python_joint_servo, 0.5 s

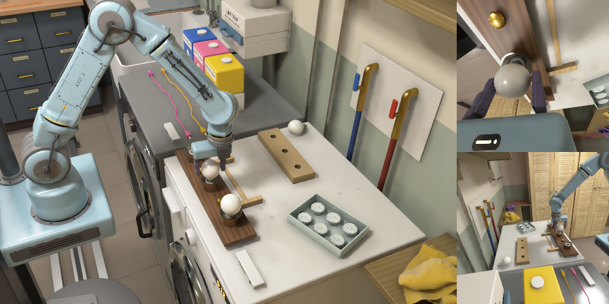R joints 3 29 -20 113 2 47 55, 496 -138 105, -1 0 -100, 99 -14 -1, 61. Torso joints 522. Base. Camera 134 -1005 883, 32 72 -61, 91 -41 0
arm.servo_j([0.044, 0.509, -0.344, 1.970, 0.035, 0.826, 0.959])
arm.gripper.move(0.061)
torso.move(0.522)
base.move(0.000, 0.000, 0.000)

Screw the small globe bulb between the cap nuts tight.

arm.servo_j([0.225, 0.449, -0.032, 2.042, -0.175, 0.763, 0.091])
